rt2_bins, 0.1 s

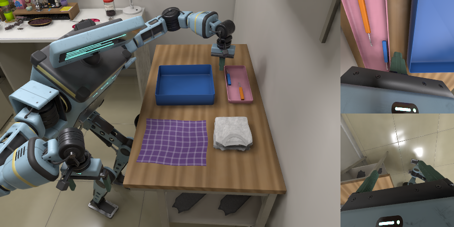R 391 -399 121, 1 0 -100, -94 -35 -1, 110. L 572 454 107, 0 -1 -100, -99 -15 1, 0. Base. Camera 871 -722 874, -34 66 -67, 91 42 -5

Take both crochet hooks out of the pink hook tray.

0 128 128 128 128 128 128 0 132 140 123 128 129 141 255 128 128 128
